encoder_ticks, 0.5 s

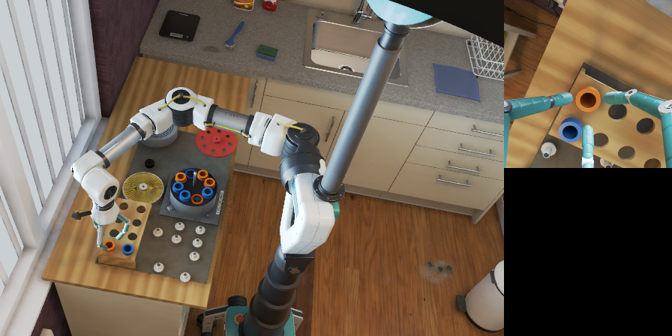R joints 90 25 -97 74 -89 83 -30, 596 -54 121, 0 0 -100, -21 -98 0, 47, tips 0 -30 199, 25 15 199, -26 15 199. Torso joints 476. Base. Camera 388 828 1610, -14 -62 -77, -99 5 14
3067,2335,942,2885,1040,2988,1709,47,0,-30,199,25,15,199,-26,15,199,476,0,0,2048

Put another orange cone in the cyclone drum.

3037,2327,933,2868,1022,2959,1703,46,0,-29,199,25,15,199,-26,15,199,476,0,0,2048
